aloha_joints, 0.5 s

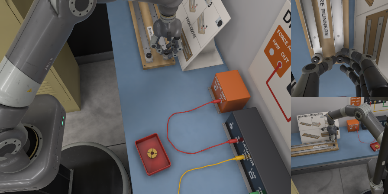R joints -42 49 1 75 -19 66 25, 550 451 64, 0 0 -100, 100 0 0, 19, tips 0 -21 176, 30 13 176, 0 22 178, -30 13 176. Torso joints 737. Camera 450 -239 820, -1 52 -86, 100 -6 -5
[-0.733, 0.854, 0.017, 1.308, -0.326, 1.149, 0.437, 0.13, 0.000, -0.021, 0.176, 0.030, 0.013, 0.176, 0.000, 0.022, 0.178, -0.030, 0.013, 0.176, 0.737]

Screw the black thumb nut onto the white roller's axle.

[-0.883, 0.870, -0.232, 1.305, -0.100, 1.161, 1.383, 0.03, 0.000, -0.011, 0.172, 0.030, 0.013, 0.176, 0.000, 0.010, 0.175, -0.030, 0.012, 0.176, 0.737]
